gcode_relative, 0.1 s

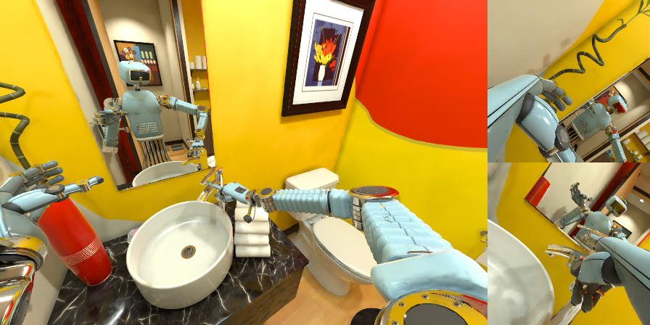R 647 -241 213, 32 15 -93, 85 38 36, 0, tips 36 125 88, 29 204 86, 5 76 110, -11 73 106, -24 89 112. L 536 126 528, 66 -75 6, -74 -67 -4, 108, tips 16 -23 126, 25 -155 127, 7 -155 127, -11 -156 122, -28 -156 103. Camera 110 -45 705, 77 -44 -46, -49 -87 0

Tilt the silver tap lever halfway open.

T1 G91 G1 X2.9 Y0.2 Z3.2 A0.0 B0.0 C0.0 S0.4
T2 G91 G1 X0.1 Y-0.1 Z0.0
